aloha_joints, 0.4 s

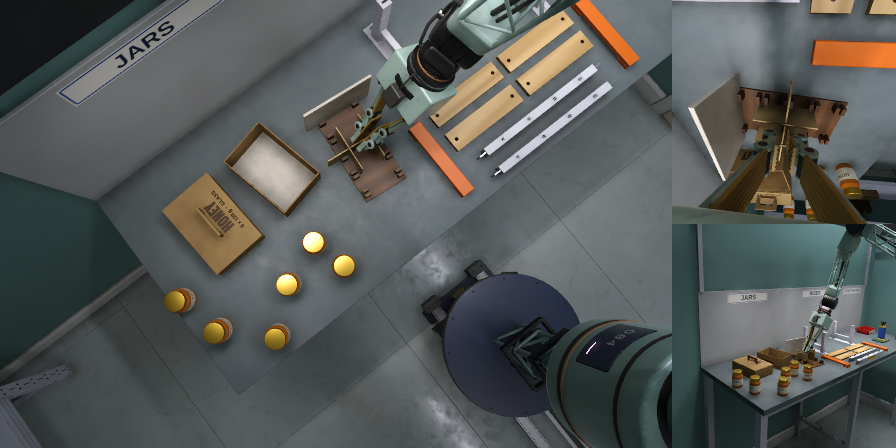R joints 4 58 108 -112 -33 26, 773 119 74, 4 50 -86, -100 9 0, 12. Torso joints 323. Camera 577 350 1104, 8 -6 -99, -61 -80 0
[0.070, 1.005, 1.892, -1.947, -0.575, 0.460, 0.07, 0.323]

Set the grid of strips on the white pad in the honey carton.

[0.069, 1.008, 1.894, -1.934, -0.570, 0.448, 0.00, 0.323]
